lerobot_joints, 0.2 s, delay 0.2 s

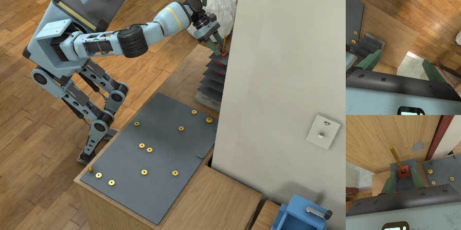R joints 146 10 -100 79 -114 85 87, 682 -59 1036, 70 -22 -68, -31 -95 0, 39. L joints 151 22 -84 64 108 -115 48, 567 162 1130, 0 0 -100, 0 100 0, 110. Torso joints 315. Base. Camera 854 -1401 2143, -17 64 -75, 96 29 2
{"right_j1.pos": 146.0, "right_j2.pos": 10.4, "right_j3.pos": -100.4, "right_j4.pos": 79.2, "right_j5.pos": -113.9, "right_j6.pos": 84.9, "right_j7.pos": 86.9, "right_grip.pos": 36, "left_j1.pos": 150.9, "left_j2.pos": 21.6, "left_j3.pos": -84.4, "left_j4.pos": 64.2, "left_j5.pos": 108.0, "left_j6.pos": -114.9, "left_j7.pos": 47.8, "left_grip.pos": 100, "t1.pos": 315.1, "forward.pos": 0.0, "left.pos": 0.0, "turn_left.pos": 0.0}

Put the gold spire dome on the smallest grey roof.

{"right_j1.pos": 149.9, "right_j2.pos": 21.0, "right_j3.pos": -99.8, "right_j4.pos": 96.3, "right_j5.pos": -112.6, "right_j6.pos": 88.3, "right_j7.pos": 91.5, "right_grip.pos": 36, "left_j1.pos": 151.1, "left_j2.pos": 21.5, "left_j3.pos": -84.4, "left_j4.pos": 64.0, "left_j5.pos": 108.0, "left_j6.pos": -115.0, "left_j7.pos": 47.8, "left_grip.pos": 100, "t1.pos": 314.3, "forward.pos": -0.1, "left.pos": 0.0, "turn_left.pos": 0.0}
